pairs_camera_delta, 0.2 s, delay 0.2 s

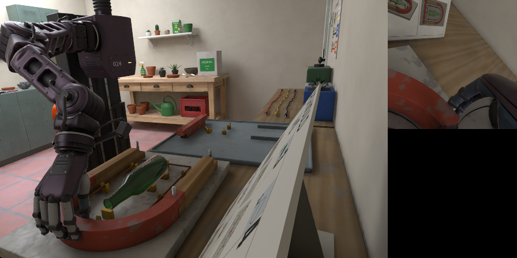R -189 155 413, 8 95 31, -13 32 -94, 22, tips 15 25 107, 19 62 108, 3 59 109, -11 52 104, -23 69 92. Base. Camera 321, -6 -95 -29

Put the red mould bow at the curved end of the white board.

position x=-1 y=-5 z=-1 rotation rx=+0.1 ry=+0.0 rz=+0.0 grip=+13 thumb thumb_x=-1 thumb_y=-9 thumb_z=-2 index index_x=-1 index_y=+7 index_z=-2 middle middle_x=+0 middle_y=+8 middle_z=-2 ring ring_x=+1 ring_y=+3 ring_z=-1 little little_x=+0 little_y=+5 little_z=+0 | base forward=+0 left=+0 turn_left=+0.0
